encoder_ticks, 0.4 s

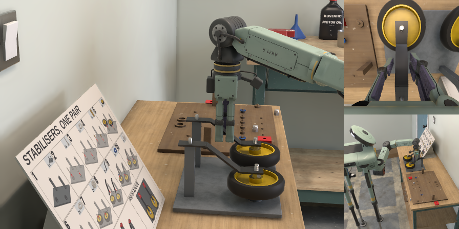R joints -69 106 73 103 71 103 149, 675 120 108, 0 0 -100, 12 99 0, 40. Torso joints 579. Base. Camera 785 1391 551, 2 -95 -30, -100 -2 0
1264,3248,2877,3214,2853,3219,3738,40,579,0,0,2048

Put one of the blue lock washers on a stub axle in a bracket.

1270,3267,2858,3191,2834,3239,3744,40,579,0,0,2048
